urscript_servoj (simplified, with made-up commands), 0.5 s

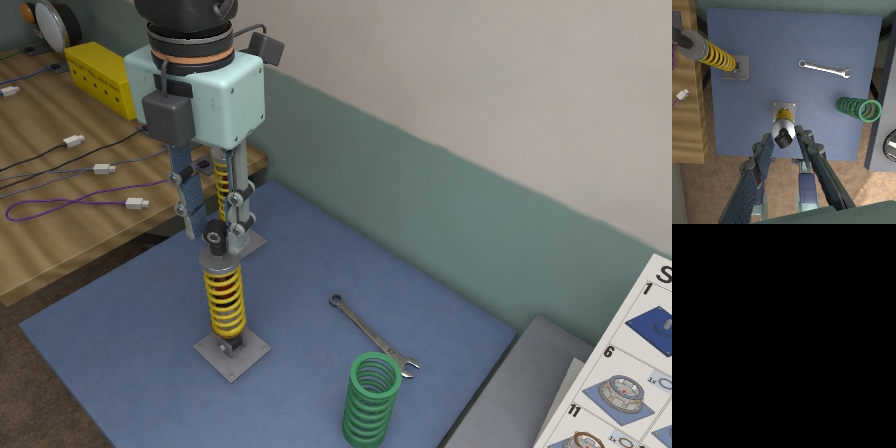R joints 20 18 18 113 -7 50 -11, 456 -31 227, 0 0 -100, 22 -98 0, 39. Torso joints 249. Base. Camera 214 -333 569, 63 40 -66, 58 -81 6
servoj([0.3497, 0.3155, 0.3200, 1.9751, -0.1232, 0.8728, -0.1883])
rq_move(183)
set_torso([0.249])
set_base([0.000, 0.000, 0.0000])

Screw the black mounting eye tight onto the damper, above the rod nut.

servoj([0.4998, 0.3386, 0.5015, 1.9725, -0.2066, 0.8859, -1.1506])
